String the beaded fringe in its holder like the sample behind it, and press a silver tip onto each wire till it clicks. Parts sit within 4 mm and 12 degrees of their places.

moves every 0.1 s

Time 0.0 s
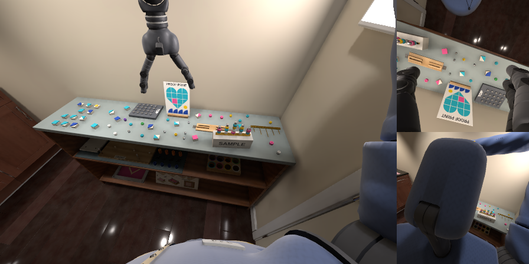C546 R474561373500600500400500491152t500408677i515590678m485590678e579455339 E494545

R499499499
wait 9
B501502501
B503508503
B505515505
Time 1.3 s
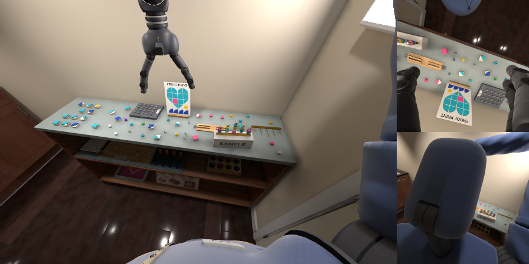C546 R474560373499600500400499491152t500408677i515590678m485590678e578455339 E494545

B507523508
B510531511
B512537513
B514544515
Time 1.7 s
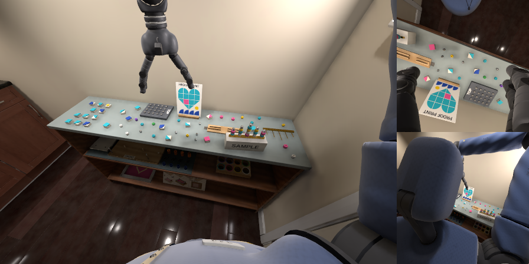C546 R474561374500600500400500491152t500408677i515590678m485590678e578455339 E494545

B515549517
B517554519
B518558521
B519563522
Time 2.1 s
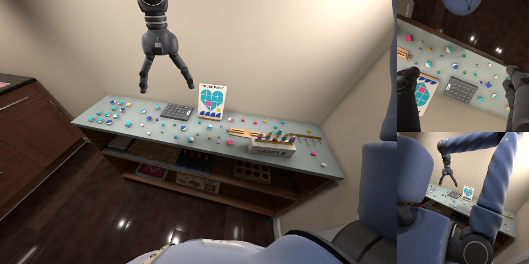C546 R474561373500600500400500491152t500408677i515590678m485590678e578455339 E494545

B520566523
B521566523
B521567524
B521567524
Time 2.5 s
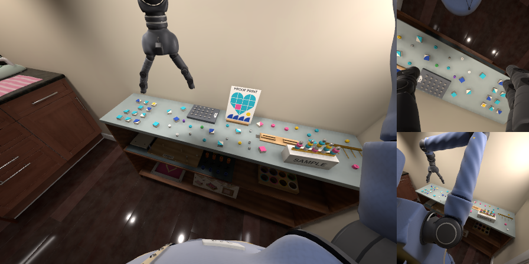C546 R474561373500600500400500491152t500408677i515590678m485590678e579455338 E494545

B520566523
B519563522
B519562522
B518558521
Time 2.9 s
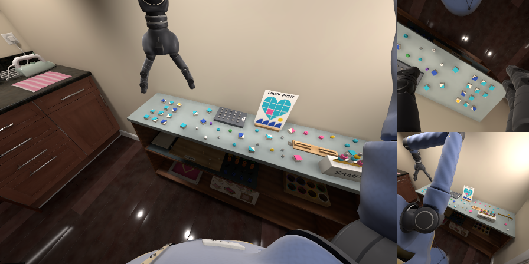C546 R475560373500600500400500491152t500408677i515590678m485590678e579455339 E494545

B516551518
B515546516
B513541514
B511534512
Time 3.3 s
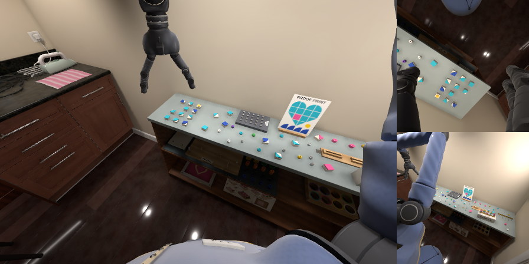C546 R475561373500600500400500491152t500408677i515590678m485590678e580455338 E494545

B509527510
B506520507
B504512504
hold
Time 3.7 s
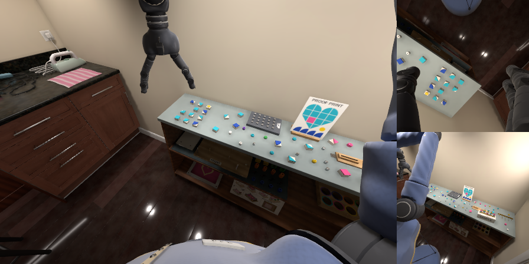C546 R475561373500600500400500491152t500408677i515590678m485590678e580455338 E494545

hold
hold
hold
hold
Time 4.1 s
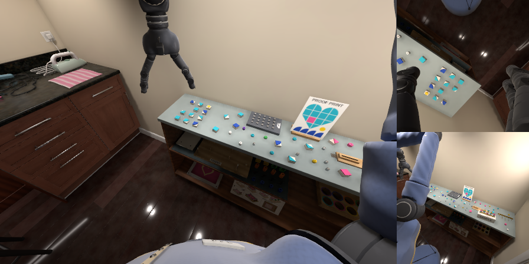C546 R475560373500600500400499491152t500408677i515590678m485590678e579455339 E494545

hold
hold
hold
hold
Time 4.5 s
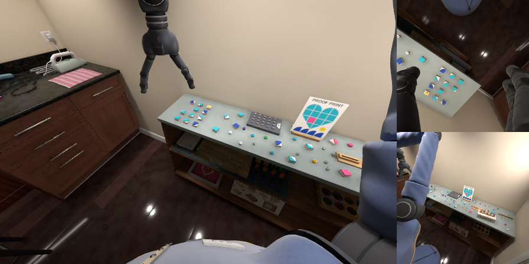C546 R475561373500600500400500491152t500408677i515590678m485590678e579455339 E494545

R499496499
R498493499e499495502
R498489498e500490502
R499485498e500486502
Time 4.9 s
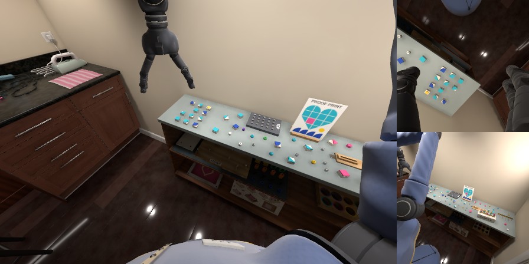C546 R474560373500600500400500491152t500408677i515590678m485590678e579455338 E494545

R499481498e501484502
R499477499e500481502
R499474499e500479501
R499473499e500479500
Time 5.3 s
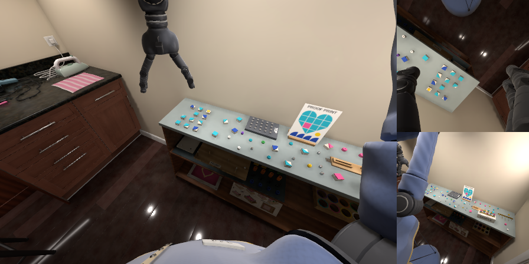C546 R474560373500600500400500491152t500408677i515590678m485590678e579455338 E494545

R499474498e500479500
R499478498e500480501
R499479499e500481502
R499479499e500481502
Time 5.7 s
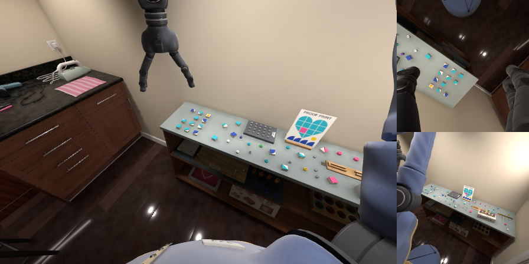C546 R474559373500600500400500491152t500408677i515590678m485590678e579455338 E494545

R499478498e500481501
R499479498e500482501
R499480498e500482502
R499479499e500481502
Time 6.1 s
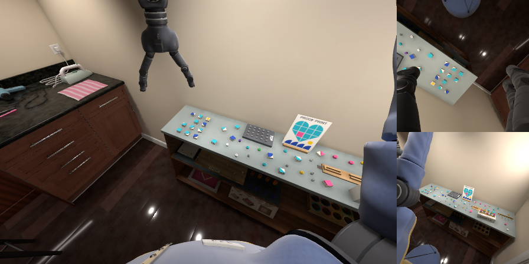C546 R474559373500600500400500491152t500408677i515590678m485590678e579453338 E494545

R499479499e500481502
R499478499e500481501
R499478498e500482501
R498479498e500482502
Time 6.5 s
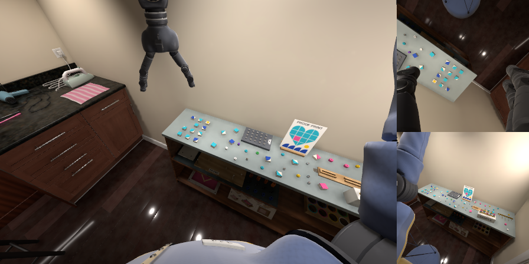C546 R474559373500600500400500491152t500408677i515590678m485590678e579454338 E494545

R498479498e500481502
R499479499e500481502
R499478499e500481502
R499478498e500481502
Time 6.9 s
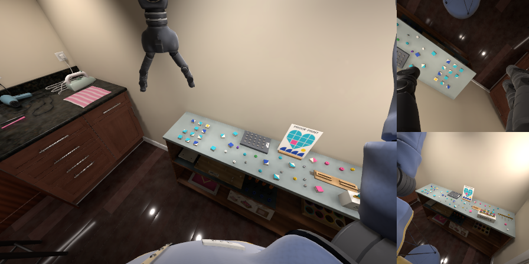C546 R474559373500600500400500491152t500408677i515590678m485590678e579455338 E494545

R499478498e500480502
R499477498e500480501
R499478498e500481501
R498480499e500482502
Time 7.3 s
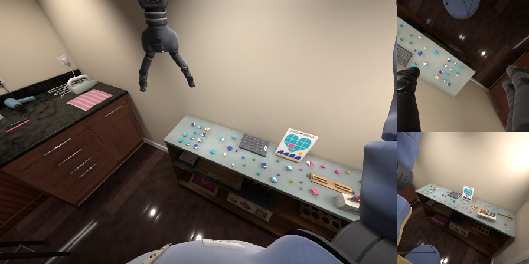C546 R474559373500600500400500491152t500408677i515590678m485590678e579455338 E494545

R498479499e500482502
R499479498e500482502
R499478498e500481501
R499480498e500482502
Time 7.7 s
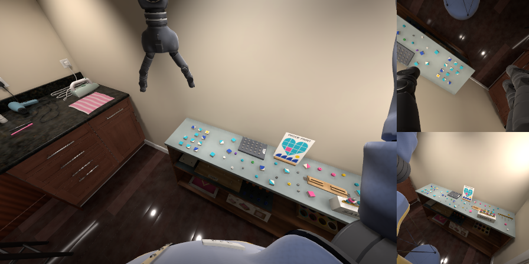C546 R474559373500600500400500491152t500408677i515590678m485590678e579455338 E494545

R499481498e500482503
R499484498e500483504
R498487499e500488504
R498491499e500494502
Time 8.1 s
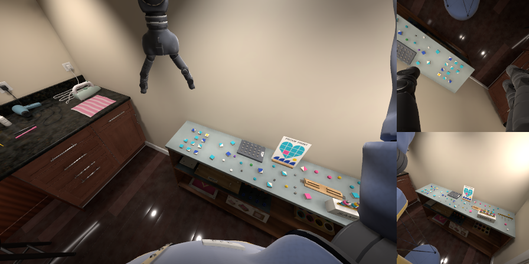C546 R474561373500600500400500491152t500408677i515590678m485590678e579455339 E494545

Re500498501
hold
hold
hold
E494500
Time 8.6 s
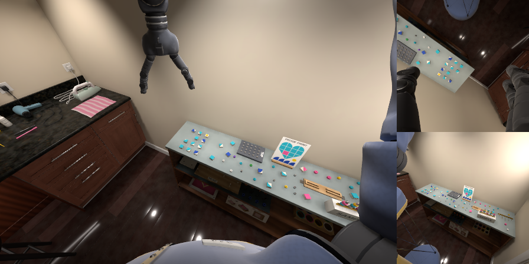C546 R474561373500600500400500491152t500408677i515590678m485590678e579455338 E494545

E473501
E441503
E407505
E380506
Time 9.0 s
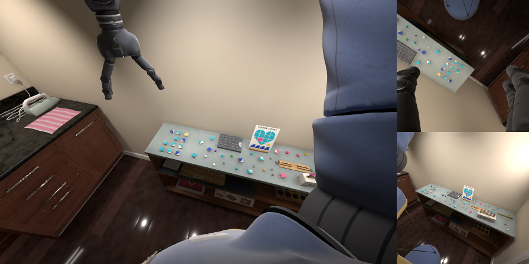C547 R437560361500600500406500465152t500408677i515590678m485590678e547455355 E479546

E367506
E369506
E387505
E419504
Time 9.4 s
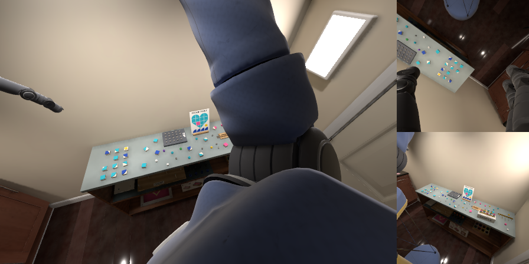C548 R379560309500600500438500422152t500408677i515590678m485590678e476455361 E448548

hold
hold
hold
hold
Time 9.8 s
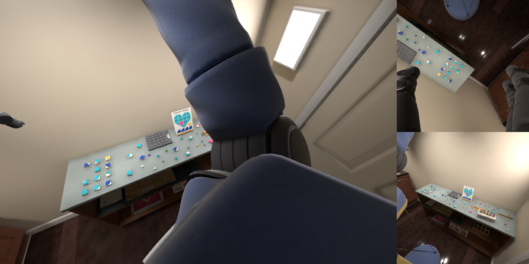C548 R371560295500600500447500415152t500408677i515590678m485590678e462454357 E442548

hold
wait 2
R507503506500499500500t500506500i500494500m500494500
R514508515500498500500t500512500i500488500m500488500
R522515526500497500500t500511500i500489500m500489500
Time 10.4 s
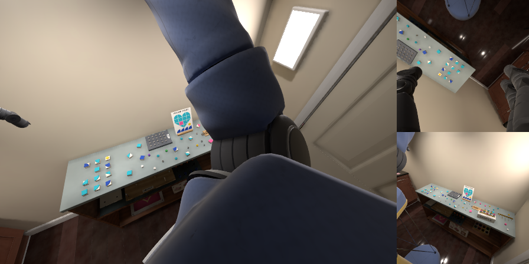C548 R374562299500600500448500415146t500415677i515583679m485583679e465456362 E442548

R529519534500496500500t500509499i500490499m500490499e525511531
R533523540500495500500t500507499i500489499m500489499e530513534
R534523540500495500500t500506500i500489500m500489500e532515534
R535524541501495499500t500506500i500488500m500488500e533517534
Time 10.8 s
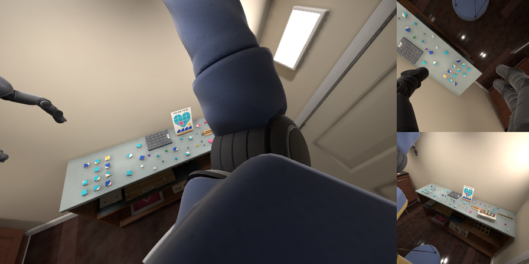C548 R388572316500600499454499411121t500426677i515569678m485569678e479461375 E442548

R534523541501495499500t500507500i500487500m500487500e534518533
R534524541501495500500t500508500i500488500m500488500e536518532
R534524541500495500500t500508500i500488500m500488500e538519531
R534523541500495499500t500509500i500488499m500488499e538521529
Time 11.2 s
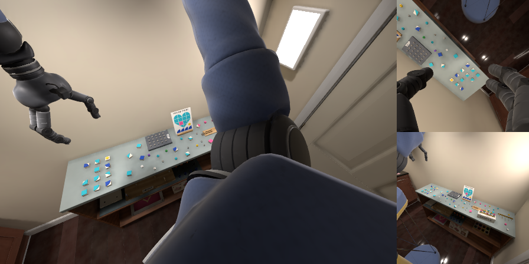C548 R403583335499600499461499408098t500434677i515555678m485555678e495469389 E442548

R535524542501495499500t500509500i500488494m500488494e539523527
R535524542501495500500t500510500i500488488m500488488e541524525
R534523541501495500500t500510500i500487484m500487484e542524523
R534522540501495500500t500510499i500489488m500489488e541526521
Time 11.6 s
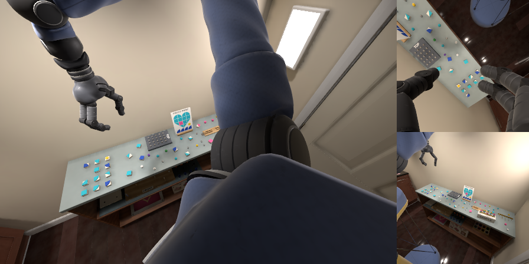C548 R418594354500600499469499405069t500446677i515537666m485537666e514479399 E442548

R534523541501495499500t500512492i500490494m500490494e542528521
R534523542501495499500t500512486i500491498m500491498e543528518
R534524542501495500500t500512484i500494500m500494500e544530516
R534523542501495500500t500510489i500496500m500496500e545531514
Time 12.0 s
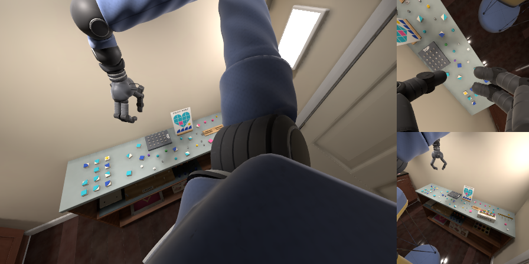C548 R433605372500600499476499403041t500462664i515526660m485526660e533491407 E442548

R535523542501495500500t500508495e543532511
R535524542501495500500t500506499e543533509
R534523542502495500500t500505500e542533507
R534523542502495499500t500496502e541535506
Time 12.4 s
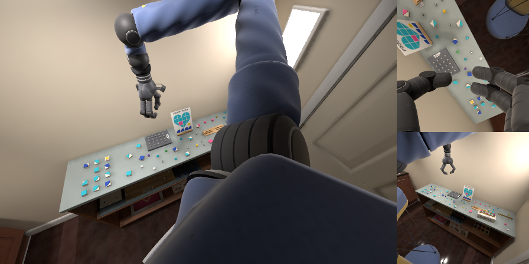C548 R448616392499600499484499401031t500471658i515524660m485524660e552505411 E442548

R534523542501495499500t500503500e538534503
R533523542501496500500e539535501
R534523542501496500500e537535499
R534523542502495500500e534542499
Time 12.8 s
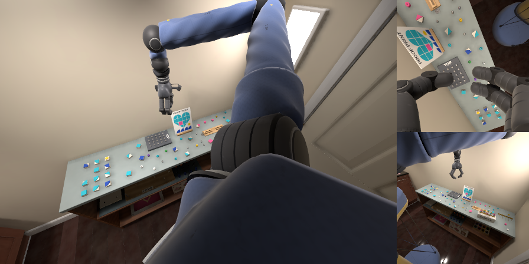C548 R464627410500600498492498400029t500473659i515524660m485524660e569520411 E442548

R533522541502495500500e531544498
R533522541501495499500e529536496
R534523542501495499500
R534522543502495500500
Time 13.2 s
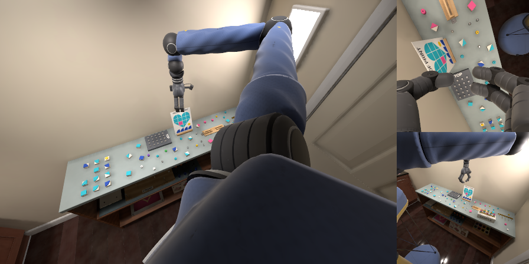C548 R478638429500600498500498400028t500474659i515524660m485524660e583537409 E442548

R534522543502495500500
R535523543502495500500
R535523542501496500500
R537523541501496500500
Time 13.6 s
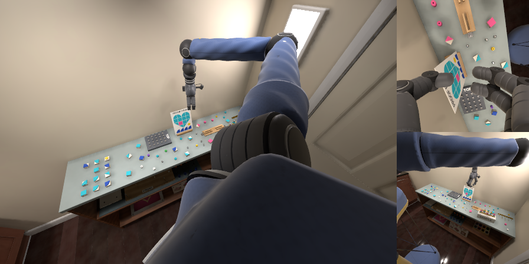C548 R492648445500600499507499400028t500474659i515524660m485524660e592548405 E442548

R538522539502495500500
R542523536502495499500
R544523532502495499500
R546522529502495500500
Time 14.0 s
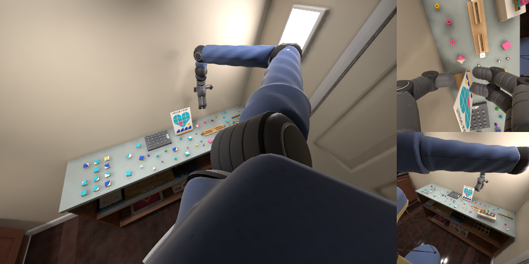C549 R512661463500600499515499401028t500474659i515524660m485524660e598555402 E442548

R549523526502495500500
R550522522501495500500e515519489
R551522520501495500500e515519489
R556525521501495500500
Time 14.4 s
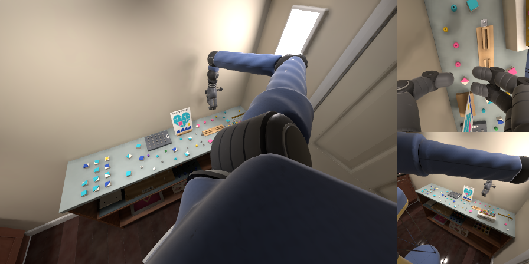C548 R533672474500600499523499403028t500474659i515524660m485524660e606563396 E442548

R557525518501495500500
R553521517502495500500
R552521516502495499500e507506494
R552522517501495499500e502502497
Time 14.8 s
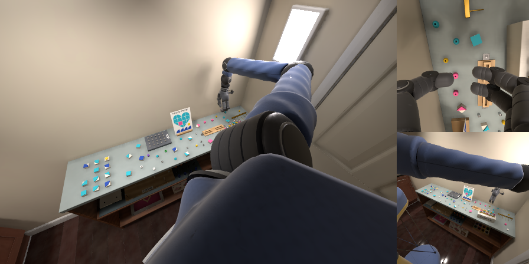C549 R557683481500600499531499405028t500474659i515524660m485524660e612569391 E442548

R551521517501495500500e498499502
R543516514501496500500
R533512510502497499500
R527509508502498499500
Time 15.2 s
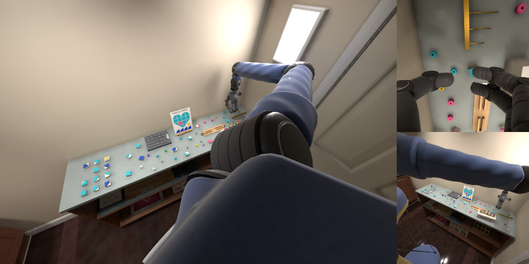C549 R576692487500600499537499407028t500474659i515524660m485524660e612569391 E442548

R526509507501498500500
R525508507501498500500
R525509506501498500500
R525509506501498500500
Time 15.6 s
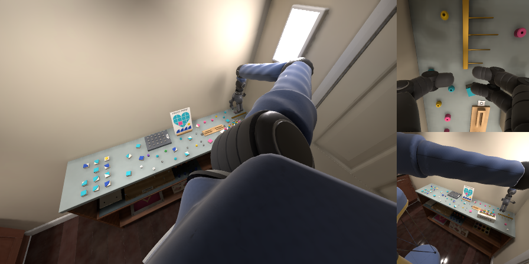C549 R588698491500600499540500408028t500474659i515524660m485524660e610565393 E442548

R525508505501497500500
R522508505
R520510504501499499500
R518510503501498499500
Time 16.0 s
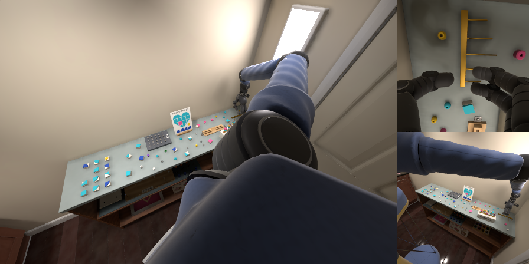C549 R598703495500600500543500410028t500474659i515524660m485524660e603559398 E442548

R515510502
R512509501501499500500
R506505499
hold
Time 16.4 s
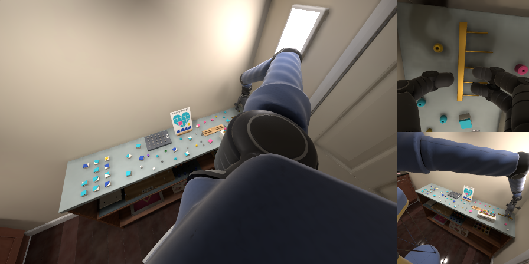C549 R603708496500600500545500411028t500474659i515524660m485524660e598559401 E442548

hold
R500496497
R500497497500500500500
hold
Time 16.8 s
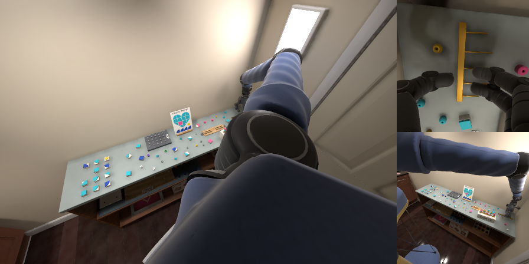C548 R603709496500600500545500411028t500474659i515524660m485524660e598559401 E442548

R500498499
R501503501
R502509502
R501513501
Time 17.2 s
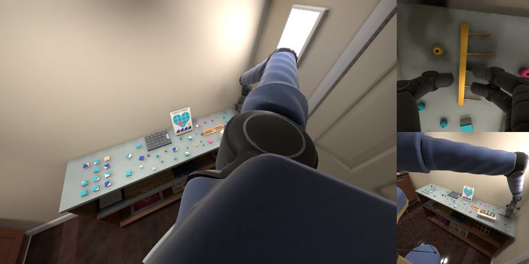C549 R603711497500600499545499411028t500474659i515524660m485524660e594559403 E442548

R500514501501499500500
R501511499
R500506497e488512504
R500501497
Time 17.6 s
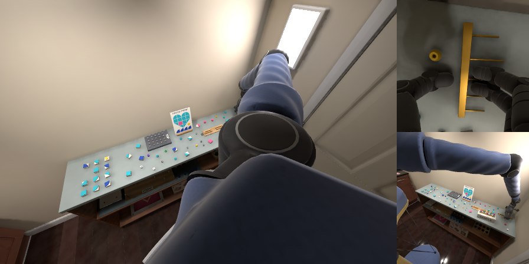C549 R604718498500600499546499411028t500474658i515524660m485524660e589562405 E442548

hold
Ri500501500
Rm500501500
Rt500504500i500496500m500496500
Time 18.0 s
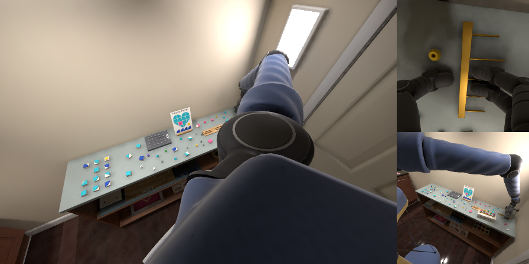C548 R604718498500600500546500411027t500474658i515524660m485524660e589562406 E442548

R500497498
Rt500504501
Rt500503501i500496501m500496501
Rt500503501i500496501m500496501
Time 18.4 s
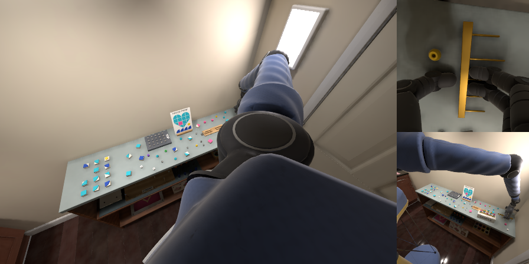C548 R604718498500600500546500411018t500479658i515519660m485519660e589562406 E442548

Rt500503500i500495500m500495500
Rt500503500i500495500m500495500
Rt500504500i500495500m500495500
Ri500495500m500495500
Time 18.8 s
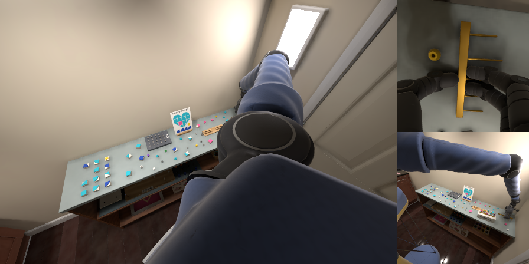C548 R604718498500600500546500411010t500482659i515514660m485514660e589562406 E442548

Rt500500499i500499499m500499499
Rt500503498i500498498m500498498
Rt500506496i500496497m500496497
hold
R500496498t500506497i500494498m500494498
hold
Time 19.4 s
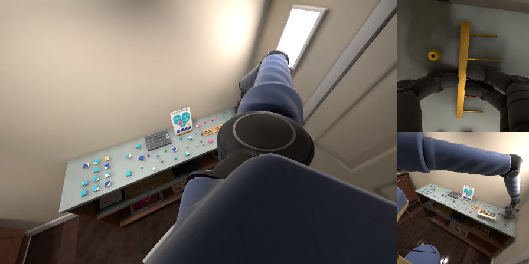C549 R604718498500600500546500411008t500483657i515513659m485513659e589562406 E442548

hold
hold
hold
R500496498
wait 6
R500496498e493510502
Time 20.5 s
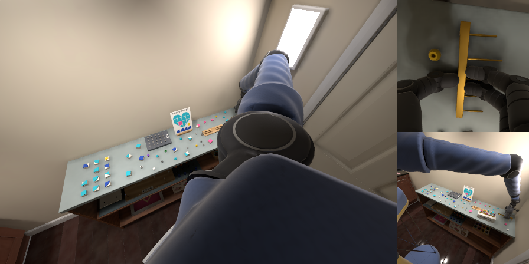C549 R604718498500600500546500411008t500483658i515513660m485513660e589562405 E442548

hold
R501496498
hold
hold
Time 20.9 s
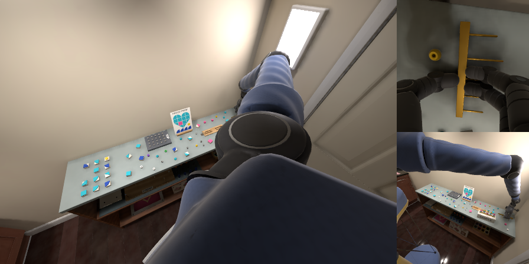C549 R604718498500600500546500411008t500483657i515513660m485513660e590563405 E442548

R500496498t500507498
hold
hold
hold
hold
